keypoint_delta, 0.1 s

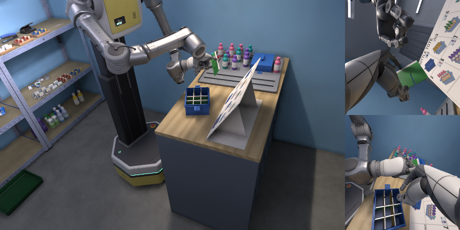R 68 648 1167, -18 97 13, 59 0 81, 4, tips 16 36 134, 17 65 135, 7 47 80, -11 43 71. L 162 657 1255, 95 28 13, -31 85 41, 36, tips 14 -15 126, 17 -86 127, 7 -48 68, -11 -47 60. Base. Camera 1700, -7 62 78, 99 11 0

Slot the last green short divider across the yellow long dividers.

R516478496484495510496497512t500500500i500499500m500500500r500500499 L500500500504487494495513506t504471492i504528491m500500501r500500500 B500500500
